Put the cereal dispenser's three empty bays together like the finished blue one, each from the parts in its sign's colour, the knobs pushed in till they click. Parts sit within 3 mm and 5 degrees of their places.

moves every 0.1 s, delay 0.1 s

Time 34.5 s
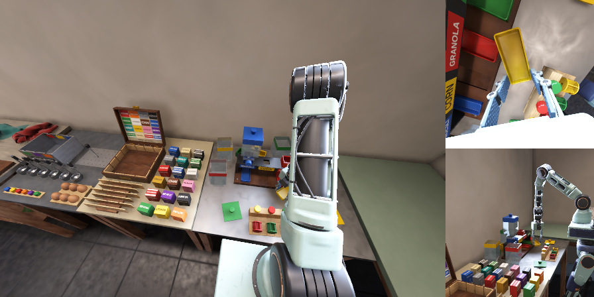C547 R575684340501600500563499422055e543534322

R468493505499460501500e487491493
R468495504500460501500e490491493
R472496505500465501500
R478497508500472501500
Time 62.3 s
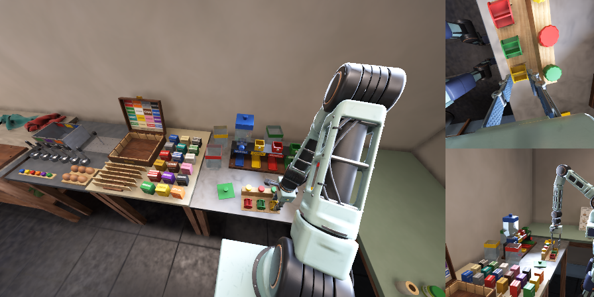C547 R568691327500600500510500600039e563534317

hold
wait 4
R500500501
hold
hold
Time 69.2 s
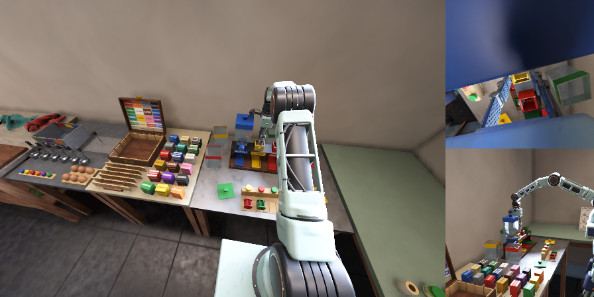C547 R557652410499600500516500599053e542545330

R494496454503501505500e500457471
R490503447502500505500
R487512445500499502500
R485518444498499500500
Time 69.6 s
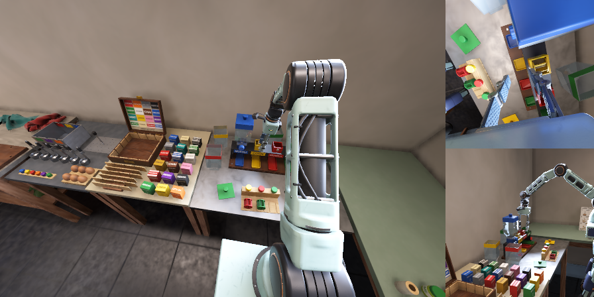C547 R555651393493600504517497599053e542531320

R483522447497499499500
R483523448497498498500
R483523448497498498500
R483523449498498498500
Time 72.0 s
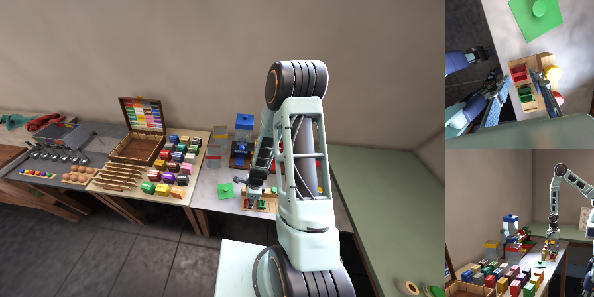C547 R534691331500600499509501600053e533533322

R500499500500500500480
hold
hold
hold
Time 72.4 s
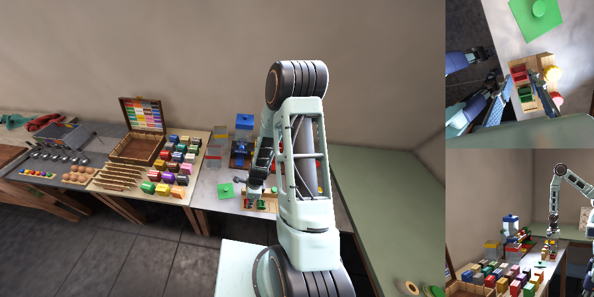C547 R534691331500600499509501600039e533533322

hold
hold
R500500500500500500492
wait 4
R501485500
R504469501
R514459504496500500500e498468470
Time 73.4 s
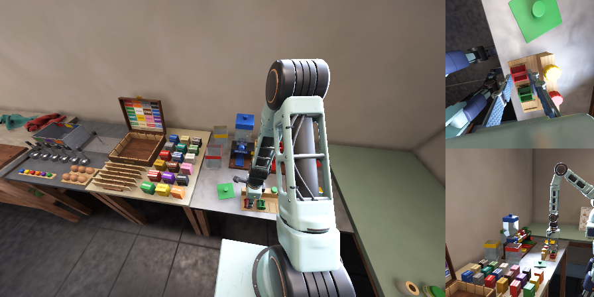C548 R534686331500600499509501600039e533527316

R525454510493501500500e501471469
R532457521493501501500e506481478
R536464530494501501500
R533471540
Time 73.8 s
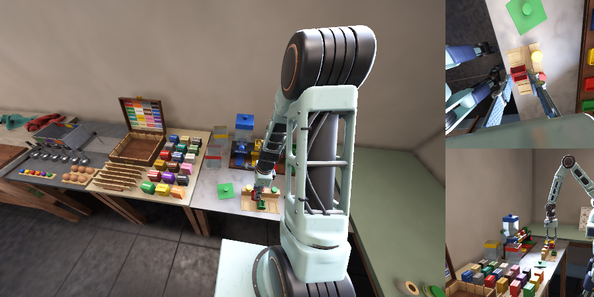C547 R545667337499600491510509599039e536518307

R531474547499501500500
R528478550501501500500
R526480551502501500500
R525480552503501500500
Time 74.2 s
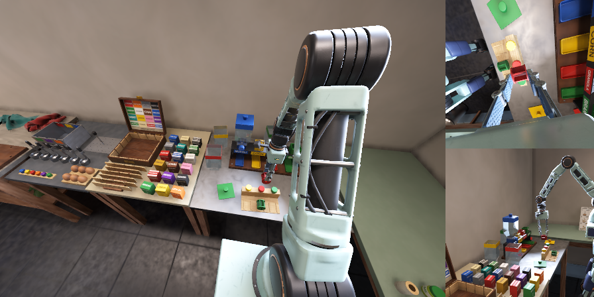C547 R558656358498599490512511599039e541522311

R525481551503502499500
R526481550503502499500e508518517
R527481551503501500500e510521518
R527481551504500500500e513524519
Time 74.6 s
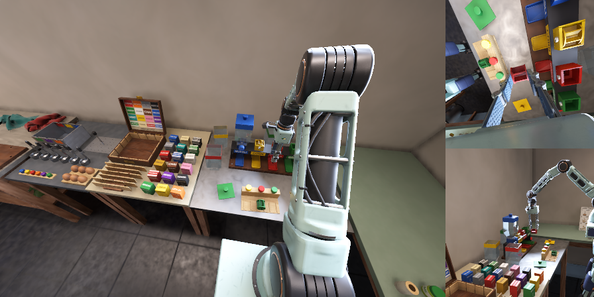C547 R569649377498600492514508599039e544527316

R527483551504501499500
R524487548504501498500
R521492543504501498500
R514501529
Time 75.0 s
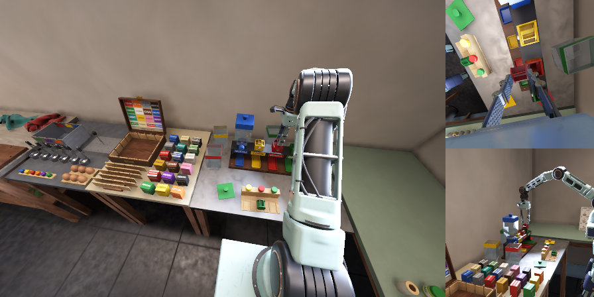C547 R580641399499600496515504599039e550540325

R507509514503500499500
R502513505
R500513501501500500500
R500509501
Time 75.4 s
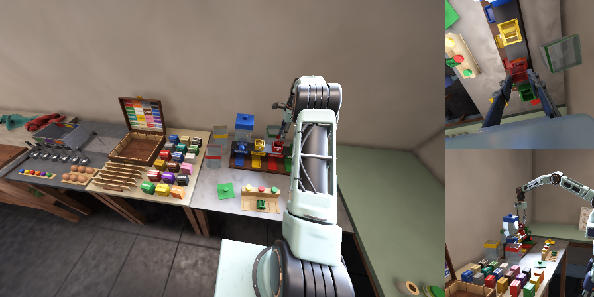C547 R584645407500600500515500599039e553548330

hold
hold
hold
hold
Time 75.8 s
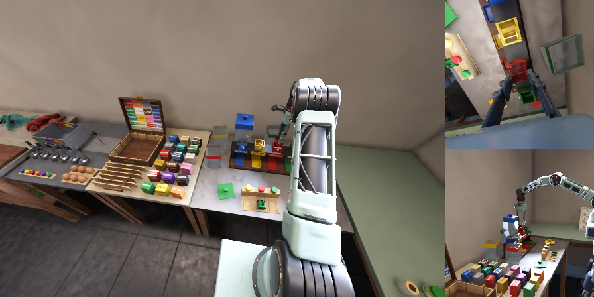C547 R584646407500600500515500599039e554548330

hold
R500501499
R500504499
R500505500
R500505500
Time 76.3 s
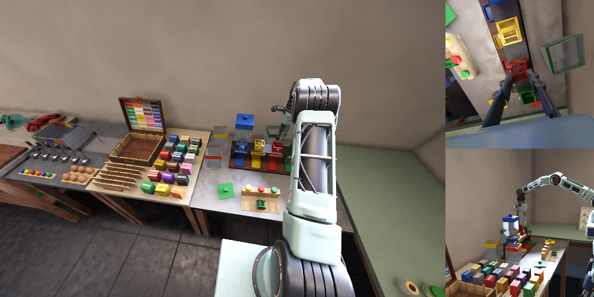C547 R584648407500600500515500599039e554549330

R500505500
R500505500
R500505500
R500505500
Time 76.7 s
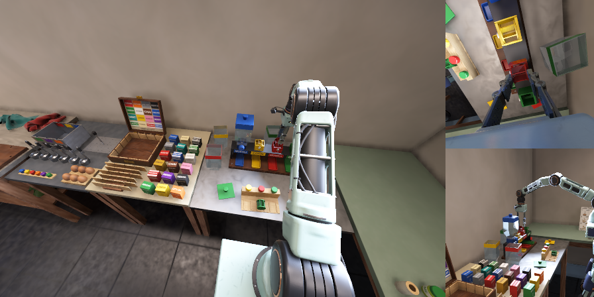C547 R584650407500600500515500599039e554550330

R500505499
R500505500
R500505500
R500505500
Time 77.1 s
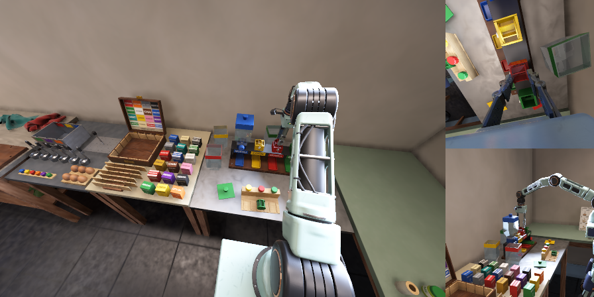C547 R584652407500600500515500599039e554551331

R500505500
R500504500
R500504500
R500505500
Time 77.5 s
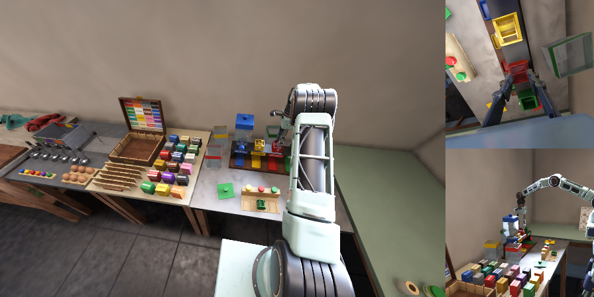C547 R584654407500600500515500599039e554552331

R500505500
R500505500
R500505500
R500505500
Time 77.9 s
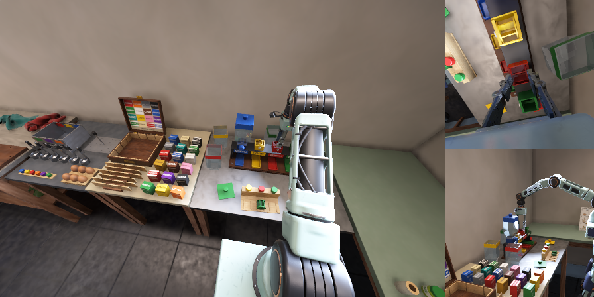C547 R584656407500600500515500599039e554553332

hold
hold
hold
R500500500500500500510
R500500500
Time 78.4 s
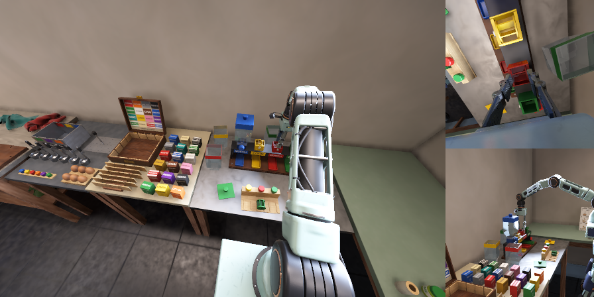C547 R584657407500600500515500599039e554553332

hold
hold
hold
hold
R500490500
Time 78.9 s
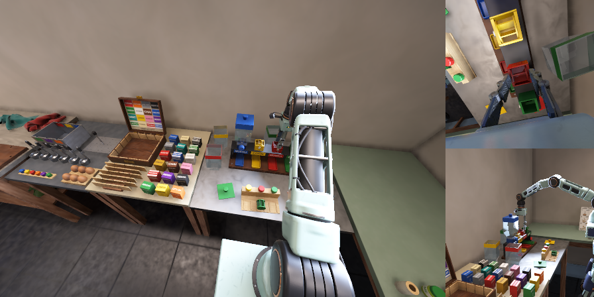C547 R584657407500600500515500599050e554553332

R499482499500501500500
R494482493499504499500
R487488485497507498500
R478495474495511496500
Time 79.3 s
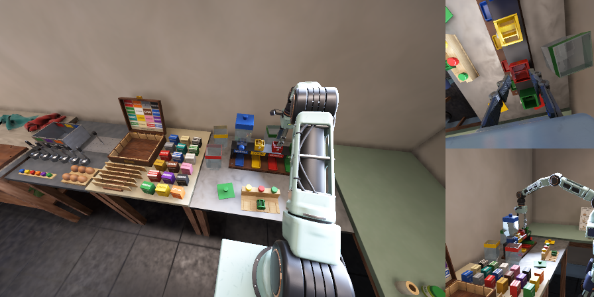C547 R583651406501600499518501598050e553549330

R473501465493516494500e465479493
R471507455491521491500
R471514449489524490500
R474519447489525489500
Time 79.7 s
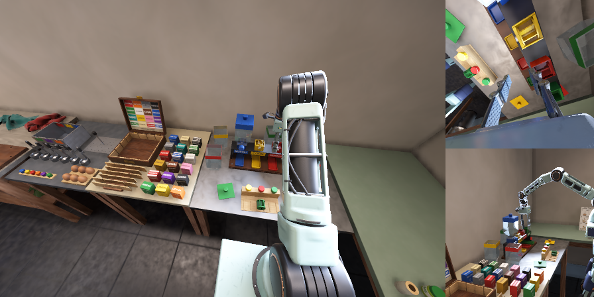C547 R571652388509599487545508589050e535539326

R475523446489526488500
R476523447490525488500
R476524447491524488500e464511500
R479521453492521489500e467513500
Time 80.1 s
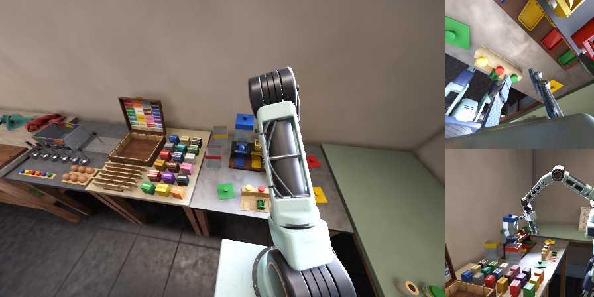C547 R561661368517594469574508567050e523540326

R481517461494518490500
R487516472495513492500
R492516482497508495500
R496516492498504498500
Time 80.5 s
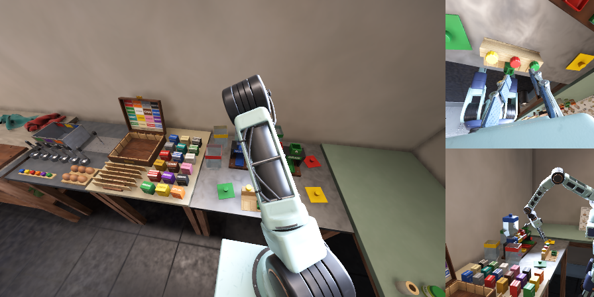C547 R553669350521587456590501544050e511544326

R499514498
R500509500
hold
R500500500
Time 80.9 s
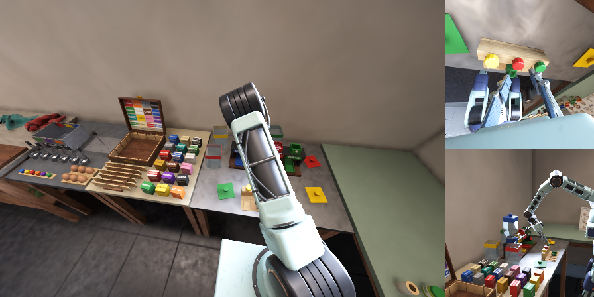C548 R552674348521586454591499541050e510549328

hold
hold
hold
R500510501
R501520502501500501500
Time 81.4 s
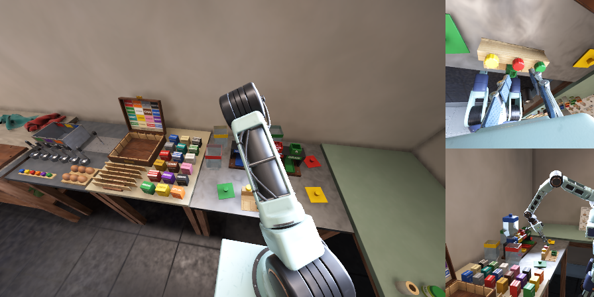C547 R552674348521586454591500541050e510549328

R501523502
R501520501
R500512500500500500500
hold
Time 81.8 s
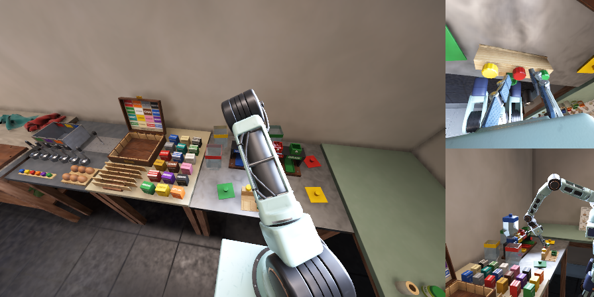C547 R552684349520587454591500541050e512556331

R500500500
R500500500500500500470
hold
hold
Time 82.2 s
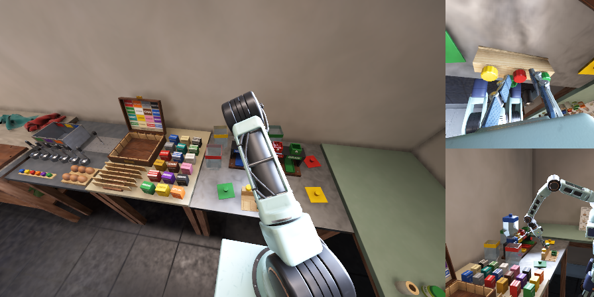C547 R552685349520587454591500541049e512556332

hold
hold
hold
hold
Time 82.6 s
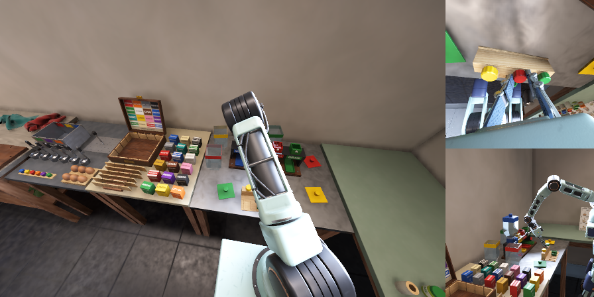C547 R552685349520586454591500541032e512556332

hold
R500486500
R500472500
R500466500e497477488
R500466500500500500500e496477487
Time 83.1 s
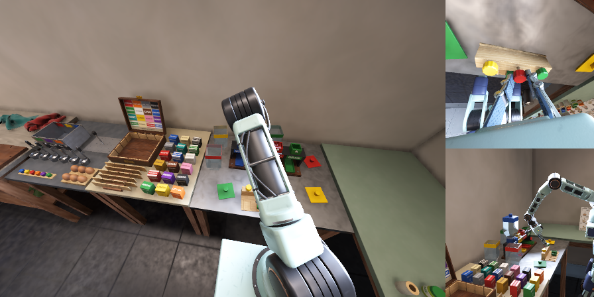C547 R552677349520587455591500541032e511549328

R502469502503501499500
R504476504509501499500
R511490510521503498500
R517502517533505496500
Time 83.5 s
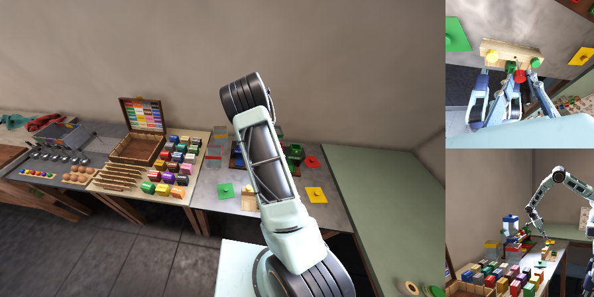C547 R553666349521590461592497540032e511540322

R520505520538506495500
R521503520539507496500
R521502520537508498500
R523500520535508499500e555487498
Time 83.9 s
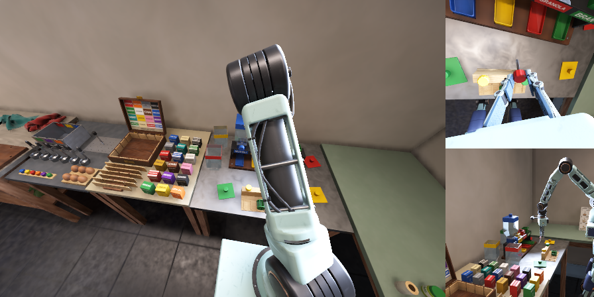C547 R561667357525596509594474524032e515526312

R523498520533508502500e562497504
R519496520531506506500e559507510
R518497519532505511500e563518515
R518497516534503515500
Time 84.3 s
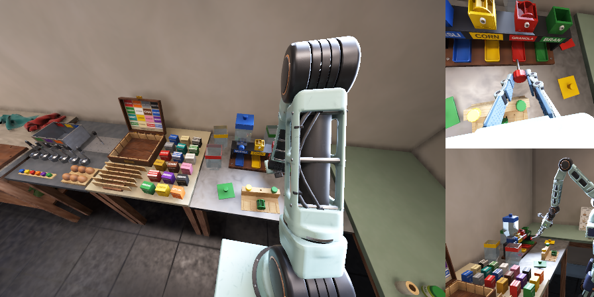C547 R572667367526579556596472495032e545527316

R516496514532502516500
R513496515526501515500
R509498516517501510500
R506500515508500505500
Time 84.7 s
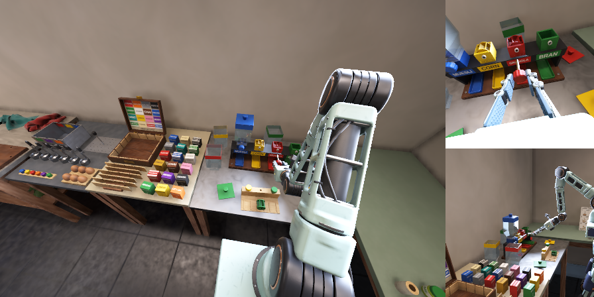C547 R578665373515553583599497484032e568541320

R503501511
R501500506
R500500502
hold
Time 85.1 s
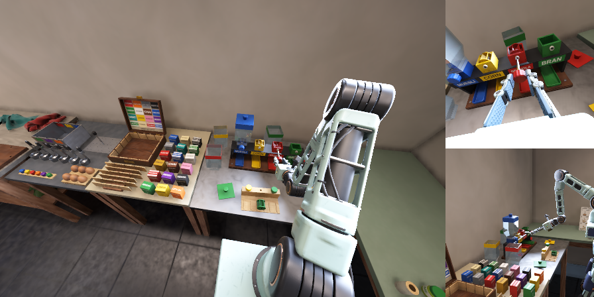C547 R580665377513550586599500485032e569542321

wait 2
R500500500
R501500502
R501500504
R501500505499501500500
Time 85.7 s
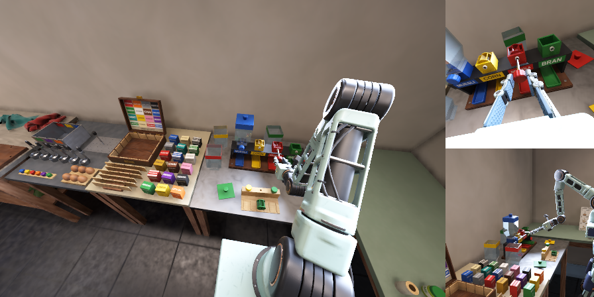C547 R580665378513550586599500485032e569542321

R501500505
R500500505
R501500505
R501500505
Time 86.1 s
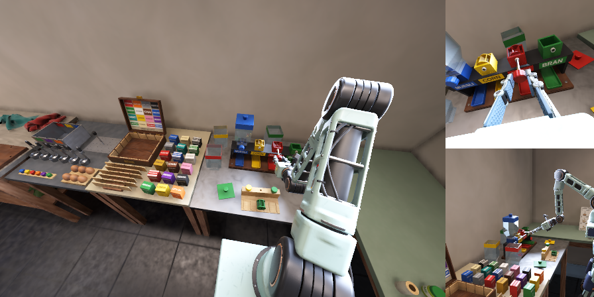C547 R580665380514551585599500484032e568542321

R501500505
R501499505
R501499505
R501500505
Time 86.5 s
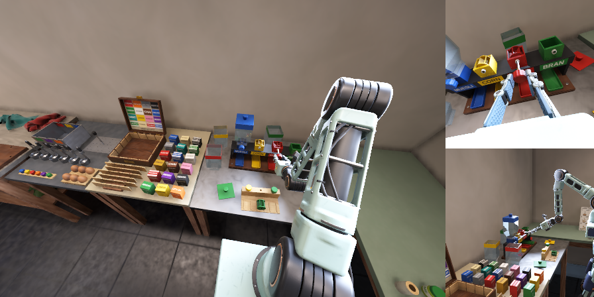C547 R581665383514551585599500484032e568542321

R501500505
R501500505
R500500505
R500500505
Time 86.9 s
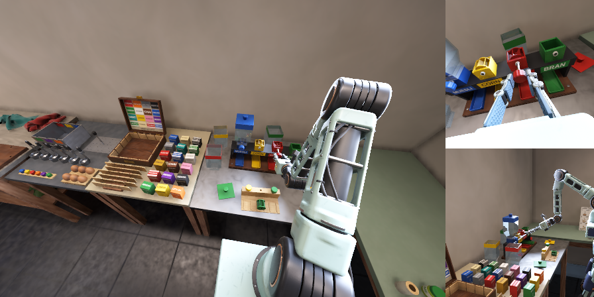C547 R581665385514551585599500484032e567542321

R501500505
R501500505
R501500505
R501500505
